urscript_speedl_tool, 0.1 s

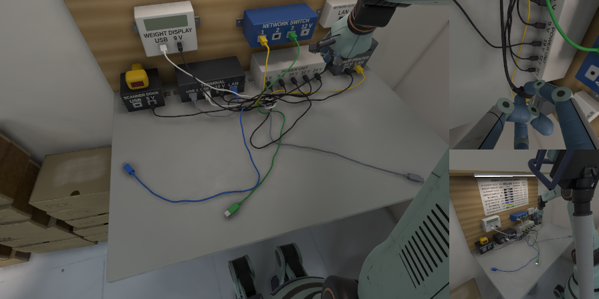R 295 354 534, 10 88 46, 19 -47 86, 18, tips 0 28 102, 12 2 145, -12 -1 144. Base. Head -15 56. Camera 1371, 0 83 56, 100 0 0

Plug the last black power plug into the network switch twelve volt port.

speedl(in_tool([0.033, 0.059, -0.007, 0.02, 0.31, -0.60]), a=5)
rq_move(249)
set_thumb([0.000, 0.000, 0.000])
set_index([0.000, 0.000, 0.000])
set_middle([0.000, 0.000, 0.000])
set_base([0.000, 0.000, 0.00])
set_head([0.00, 0.00])
